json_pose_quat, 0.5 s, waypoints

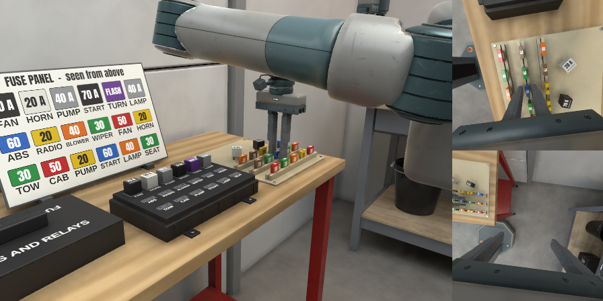R 412 -441 1155, 0 0 -100, 0 -100 0, 128. L 485 -57 897, 0 0 -100, 100 3 0, 24. Base. Camera -34 766 1212, 62 -72 -31, -76 -65 1
{"right": {"position": [0.412, -0.441, 1.155], "rotation": [0.001, -1.000, 0.000, 0.001], "gripper": 0.128}, "left": {"position": [0.485, -0.057, 0.897], "rotation": [0.001, -0.698, -0.716, 0.000], "gripper": 0.024}, "base": [0.000, 0.000, 0.000]}

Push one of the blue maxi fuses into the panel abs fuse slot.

{"right": {"rotation": [0.001, -1.000, 0.000, 0.002]}, "left": {"position": [0.485, -0.056, 0.911], "rotation": [0.002, -0.698, -0.716, 0.000], "gripper": 0.000}}
